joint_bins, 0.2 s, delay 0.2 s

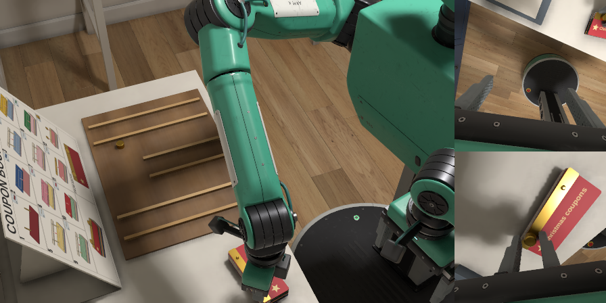R joints 116 -3 -123 86 -57 62 124, 546 102 43, -1 -1 -100, -78 -63 1, 27. L joints 111 63 -79 127 -64 107 -111, 401 280 233, 0 0 -100, 0 -100 0, 110. Torso joints 553. Base. Camera 905 539 1059, -36 -56 -75, -84 54 0

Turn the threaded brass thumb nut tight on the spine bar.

121 131 137 128 119 135 44 62 128 128 128 128 128 128 128 255 129 128 128 128
